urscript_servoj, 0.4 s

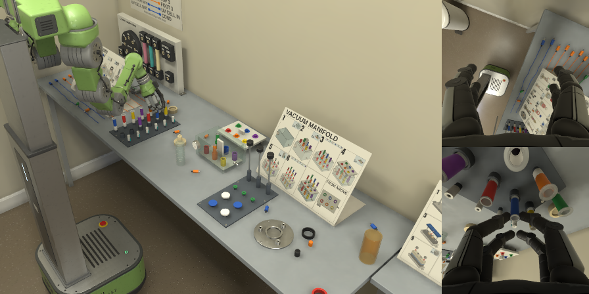R joints -41 11 19 74 110 127 126, 496 30 89, 29 -29 -91, 72 70 0, 12, tips 18 -14 146, 18 14 146, -18 9 145, -18 -9 145. L joints 85 10 79 26 113 156 -133, 121 687 284, 0 -1 -100, 95 32 0, 126, tips 18 74 147, 18 -74 147, -18 -74 147, -18 74 147. Torso joints 782. Base. Camera -469 -1647 1204, 51 64 -58, 78 -63 0
servoj([-0.7143, 0.2002, 0.3292, 1.2978, 1.9265, 2.2183, 2.1969]) # right
rq_move(231) # right
set_thumb([0.018, -0.014, 0.146]) # right
set_index([0.018, 0.014, 0.146]) # right
set_middle([-0.018, 0.009, 0.145]) # right
set_ring([-0.018, -0.009, 0.145]) # right
servoj([1.4891, 0.1822, 1.3825, 0.4519, 1.9737, 2.7215, -2.3280]) # left
rq_move(0) # left
set_thumb([0.018, 0.074, 0.147]) # left
set_index([0.018, -0.074, 0.147]) # left
set_middle([-0.018, -0.074, 0.147]) # left
set_ring([-0.018, 0.074, 0.147]) # left
set_torso([0.782])
set_base([0.000, 0.000, 0.0000])

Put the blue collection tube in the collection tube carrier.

servoj([-0.7059, 0.1747, 0.4050, 1.3237, 1.8468, 2.3295, 2.0842]) # right
rq_move(255) # right
set_thumb([0.018, -0.002, 0.142]) # right
set_index([0.018, -0.004, 0.139]) # right
set_middle([-0.018, -0.002, 0.139]) # right
set_ring([-0.018, 0.003, 0.140]) # right
servoj([1.4895, 0.1816, 1.3833, 0.4520, 1.9737, 2.7217, -2.3284]) # left
